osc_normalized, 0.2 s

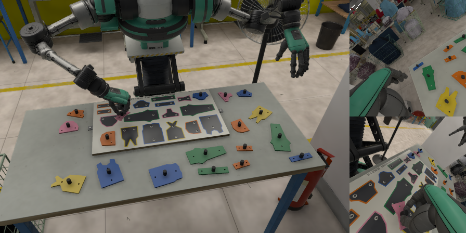R 423 -191 62, 0 -1 -100, -14 99 -1, 3, tips 15 33 124, 16 57 125, 7 45 63, -10 42 56, -22 42 51. L 466 448 227, -1 -1 -100, -100 -8 1, 96, tips 15 12 123, 21 -106 124, 4 -106 125, -12 -107 122, -28 -104 102. Base. Camera 1261 -135 783, -72 14 -68, 19 98 0

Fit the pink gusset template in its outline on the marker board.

[-0.126, 0.324, 0.003, -0.007, 0.004, -0.262, 1.00, 0.000, 0.000, 0.000, 0.000, 0.000, 0.000, 0.000, 0.000, 0.000, 0.003, 0.010, 0.001, 0.000, 0.000, 0.000, 0.000, 0.000, 0.000, 0.000, 0.000, 0.000, -1.00, 0.000, 0.000, 0.000, 0.000, 0.000, 0.000, 0.000, 0.000, 0.000, 0.000, 0.000, 0.000, 0.000, 0.000, 0.000, 0.000, 0.000, 0.000]
